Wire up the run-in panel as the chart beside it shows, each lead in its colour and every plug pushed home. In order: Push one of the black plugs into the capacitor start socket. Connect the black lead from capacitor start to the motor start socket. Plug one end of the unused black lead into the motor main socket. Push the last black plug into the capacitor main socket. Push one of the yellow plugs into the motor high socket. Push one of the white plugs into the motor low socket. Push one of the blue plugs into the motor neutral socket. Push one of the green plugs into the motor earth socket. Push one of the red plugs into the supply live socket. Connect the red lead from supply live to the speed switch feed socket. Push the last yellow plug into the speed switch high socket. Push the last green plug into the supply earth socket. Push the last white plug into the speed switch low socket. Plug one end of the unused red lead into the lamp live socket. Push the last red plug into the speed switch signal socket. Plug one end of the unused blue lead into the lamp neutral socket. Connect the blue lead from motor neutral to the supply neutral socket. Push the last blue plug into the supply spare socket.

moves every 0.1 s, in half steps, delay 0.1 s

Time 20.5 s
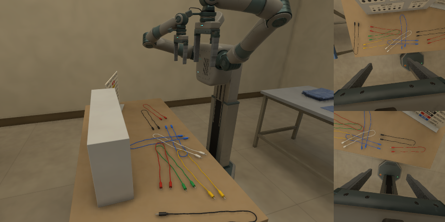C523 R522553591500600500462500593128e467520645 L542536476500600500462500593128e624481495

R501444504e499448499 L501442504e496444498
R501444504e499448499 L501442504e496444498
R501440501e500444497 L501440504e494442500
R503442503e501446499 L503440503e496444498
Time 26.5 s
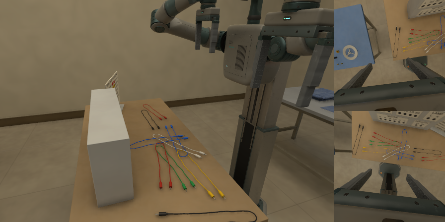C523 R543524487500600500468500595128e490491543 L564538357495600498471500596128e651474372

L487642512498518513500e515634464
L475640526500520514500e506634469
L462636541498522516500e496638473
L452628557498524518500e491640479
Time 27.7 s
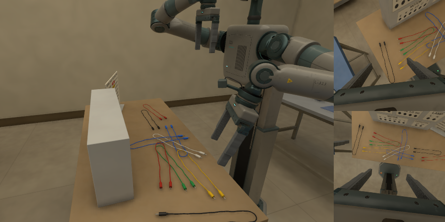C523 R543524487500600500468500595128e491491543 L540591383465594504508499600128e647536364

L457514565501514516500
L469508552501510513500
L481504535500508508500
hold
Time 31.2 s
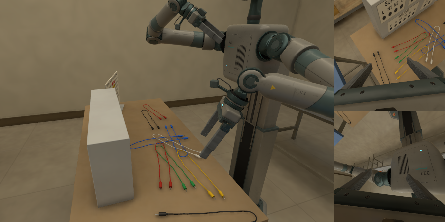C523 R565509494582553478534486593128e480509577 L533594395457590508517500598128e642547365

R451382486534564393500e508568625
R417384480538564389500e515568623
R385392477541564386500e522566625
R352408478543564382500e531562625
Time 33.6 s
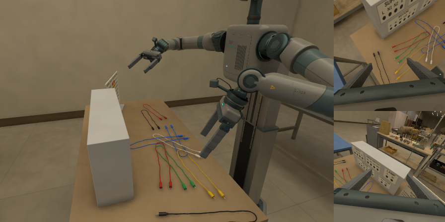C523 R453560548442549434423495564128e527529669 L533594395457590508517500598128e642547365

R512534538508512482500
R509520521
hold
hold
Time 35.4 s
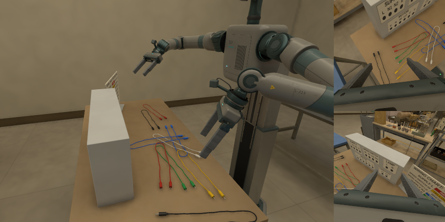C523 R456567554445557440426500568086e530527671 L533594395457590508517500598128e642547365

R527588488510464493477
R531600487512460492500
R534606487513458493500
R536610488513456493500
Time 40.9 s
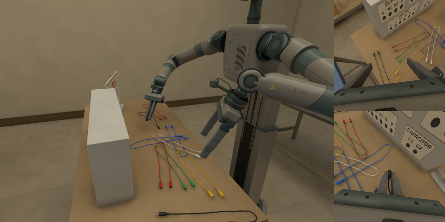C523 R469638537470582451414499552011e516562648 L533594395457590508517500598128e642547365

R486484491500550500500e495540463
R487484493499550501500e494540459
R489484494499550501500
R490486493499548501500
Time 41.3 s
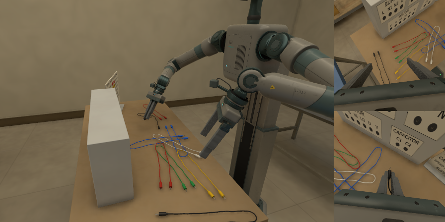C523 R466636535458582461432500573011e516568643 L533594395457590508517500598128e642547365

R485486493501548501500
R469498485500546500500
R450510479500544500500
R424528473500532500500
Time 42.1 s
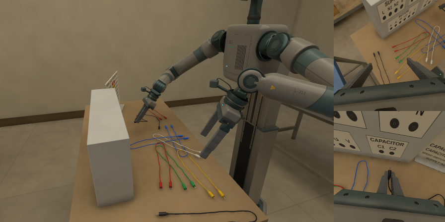C523 R450640528446582482468499595011e510580622 L533594395457590508517500598128e642547365

R430514478
R455504488
hold
hold
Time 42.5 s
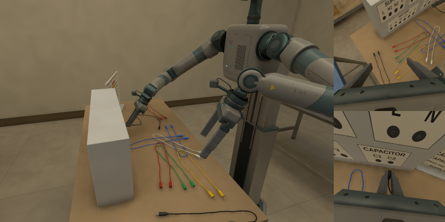C523 R437644524445582482468499595011e507580614 L533594395457590508517500598128e642547365

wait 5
R500498503
hold
hold
R494498500
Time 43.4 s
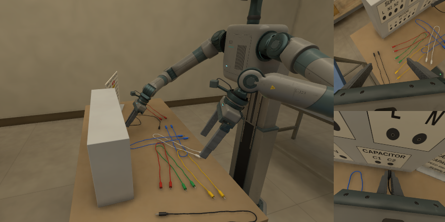C523 R436644524445582482468499595011e507580614 L533594395457590508517500598128e642547365

R490500498
R485500495
R485500495
R485498495
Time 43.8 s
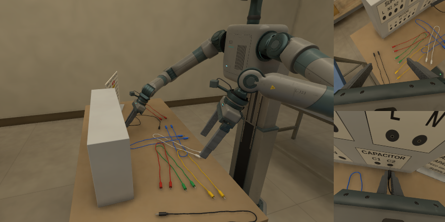C523 R435644523445582482468499595011e506580613 L533594395457590508517500598128e642547365

R486498497
hold
hold
R497498503
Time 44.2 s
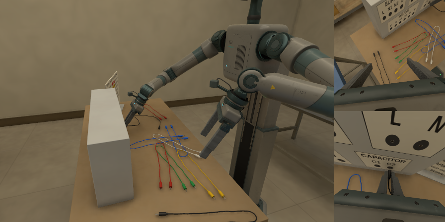C523 R433644522445582482468499595011e505580611 L533594395457590508517500598128e642547365

hold
hold
R490498501
R483498497
R476498495
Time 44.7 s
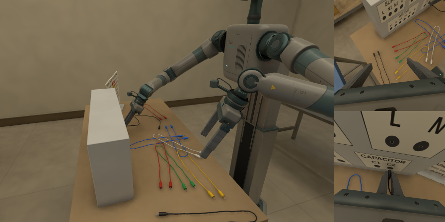C523 R432644522446582482468499595011e505580611 L533594395457590508517500598128e642547365

R476498495
Re489492486
hold
R494496503
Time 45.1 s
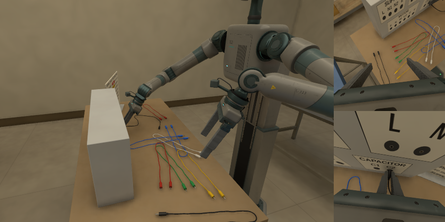C523 R430644521446583482468499595011e504579609 L533594395457590508517500598128e642547365

R501496504
hold
hold
hold
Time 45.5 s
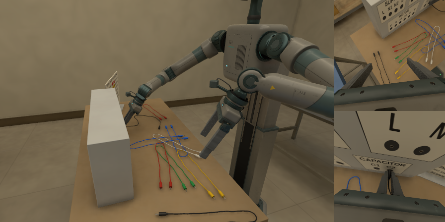C523 R430644521446582482468499595011e504579610 L532594395457590508517500598128e642547365

hold
R501498504499500501515
hold
hold
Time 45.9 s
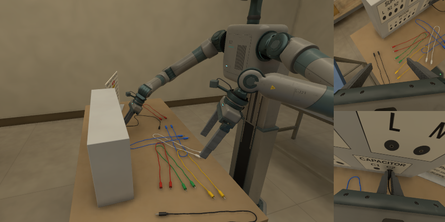C523 R430644522445582482468499595026e504579610 L533594395457590508517500598128e642547365

R501498501
R513488505
R529470511499500499500
R558454520
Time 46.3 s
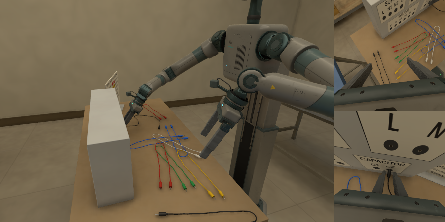C523 R431643522445582482468500595026e504579610 L533594395457590508517500598128e642547365

R585444532
R609442540500498500500
R621444545500492500500e525482578
R613456544500480500500
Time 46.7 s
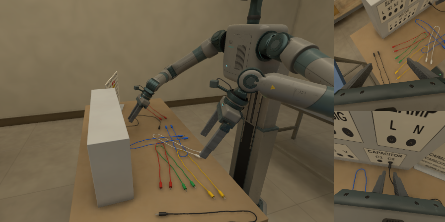C523 R444634526445582481467500594026e507578619 L533594395457590508518500598128e642547365

R592474539500468500500
R567492533500458497508
R547502527500452497500
R536506524499450499500
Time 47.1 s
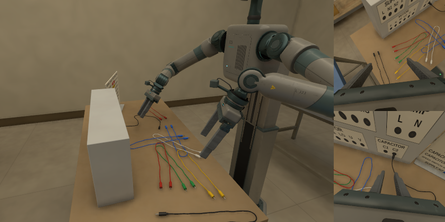C523 R458630532449582472451500587034e511573632 L533594395457590508517500598128e642547365

R532510522500450500500
R532510522500450500500
R532508522500450500500
R531508523499450499500
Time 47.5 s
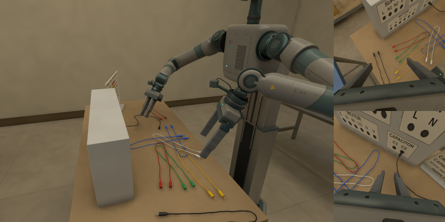C523 R464632535459582459429500570034e515566643 L533594395457590508517500598128e642547365

R531508523499450499500
R532510525499450499500
R532508525499450501500
R532510525499450501500
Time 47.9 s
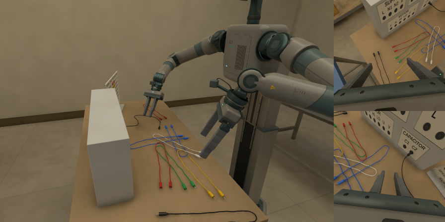C523 R469634539473582449412500547034e516559650 L533594395457590508517500598128e642547365

R532508525500452500500
R532510525500450500500
R533508526500450500500
R533510526500450500500
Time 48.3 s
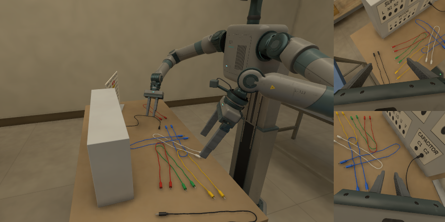C523 R474636543488582444402500521034e517553653 L533594395457590508517500598128e642547365

R533508526499450499500e493484501
R533508529499450499500
R533508529500450500500
R535512528500450500500
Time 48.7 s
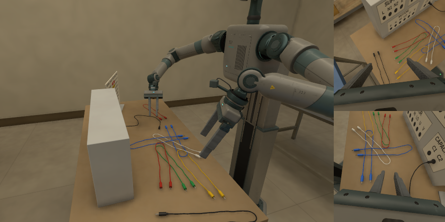C523 R479637547504582442400501494034e516550654 L533594395457590508517500598128e642547365

R535514525500450500500
R532524514500456500500
R528536498499470501500
R522538488500482500500
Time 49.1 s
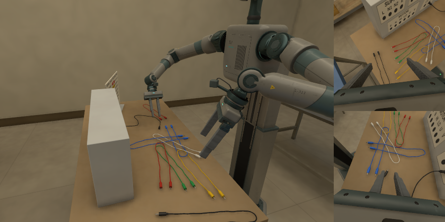C523 R484641551519582446405500468034e515551653 L533594395457590508517500598128e642547365

R513526490
hold
hold
hold
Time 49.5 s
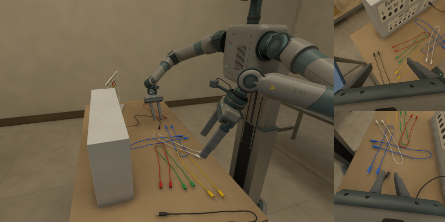C523 R486645549522582447407501463034e514555650 L533594395457590508517500598128e642547365

hold
R503504500499508501496
R504512499499514501500
R507522496499526501500
R509528495500534500500
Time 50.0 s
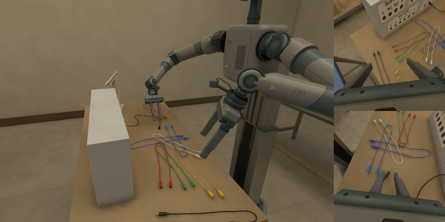C523 R486646549519582446406500467034e515555651 L533594395457590508517500598128e642547365

R510532493500542500500
R510536493500544500500e515508510
R511538495499542501500
R510538493499536501500
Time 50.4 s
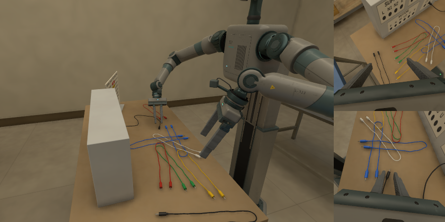C523 R487653548505582443400500492030e518557653 L533594395457590508517500598128e642547365

R509538497499524501500
R506534497
R503524500
R503512500500502500500
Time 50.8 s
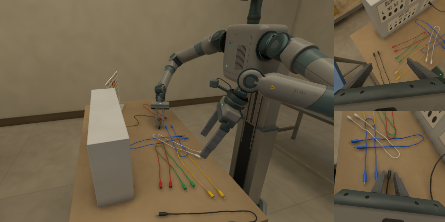C523 R488658547498582442400500502030e520559653 L533594395457590508517500598128e642547365

hold
R501500501500500500469
hold
hold
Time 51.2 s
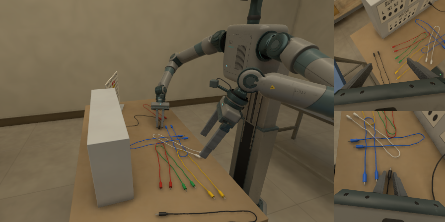C523 R488659547499582442400500503012e520560653 L533594395457590508517500598128e642547365

hold
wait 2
R501474501
R500448497500502500500
R498420480500512500500
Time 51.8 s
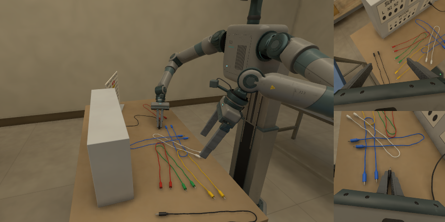C523 R488658547498581442400500503012e520560653 L533594395457590508517500598128e642547365

R495412460500522500500
R493428438500534500500
R489450425500542500500
R488468418500548500500
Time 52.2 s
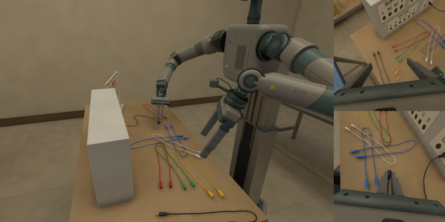C523 R487646542493582443401500513012e519557654 L533594395457590508517500598128e642547365

R484476416499550501500
R484478416499552501500
R482478418499552501500
R485478418499552501500
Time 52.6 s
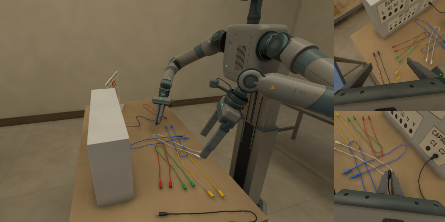C523 R485642528478582447408500538012e518568645 L532594395457590508517500598128e642547365

R486478419499552501500e486580395
R486478419500552500500
R486478419500550500500
R488478420501550501500
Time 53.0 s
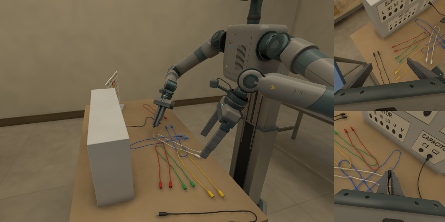C523 R482639515464582455422500563012e516582630 L533594395457590508517500598128e642547365

R489480422501550501500
R489480422500550503500
R485482420499550501500
R469492419499548501500
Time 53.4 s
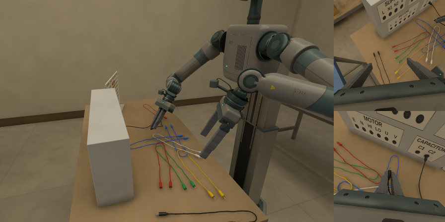C523 R480636502453582467443500582012e515592608 L533594395457590508517500598128e642547365

R451504420500544500500e495518358
R427522429500532500500e490500385
R409536443e485490415
R401542456499508501500e485484440
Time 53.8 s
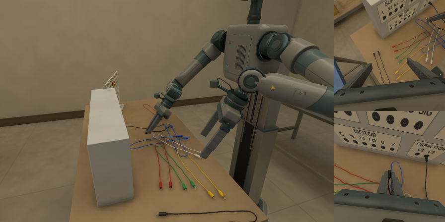C523 R473636488446582480465500594012e514596585 L533594395457590508517500598128e642547365

R402542466499502501500e483482453
R413530472e481480460
R428516480
R455506488
